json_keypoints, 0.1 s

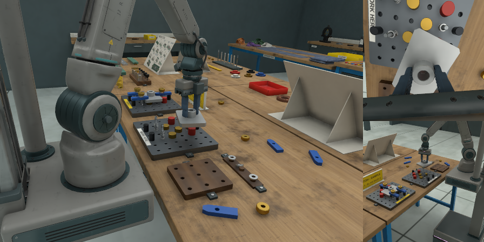R 411 175 133, 0 0 -100, 97 24 0, 40. Base. Camera 10 -590 460, 40 83 -39, 91 -42 3
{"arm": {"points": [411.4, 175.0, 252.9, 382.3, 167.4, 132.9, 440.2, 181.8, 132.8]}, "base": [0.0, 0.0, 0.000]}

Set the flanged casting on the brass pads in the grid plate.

{"arm": {"points": [395.4, 233.6, 253.7, 385.6, 229.6, 133.8, 404.2, 237.8, 133.7]}}
